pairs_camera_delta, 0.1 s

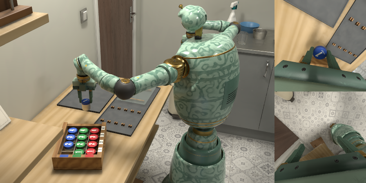R 361 -264 2205, -1 88 48, 72 34 -61, 110. L -266 45 1650, 0 88 48, 100 4 -7, 43. Base. Camera 1820, 1 -88 -48

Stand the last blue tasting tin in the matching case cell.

L: position x=-7 y=+31 z=-53 rotation rx=-0.4 ry=+6.4 rz=+3.9 grip=-10 | base forward=+0 left=+0 turn_left=+0.0
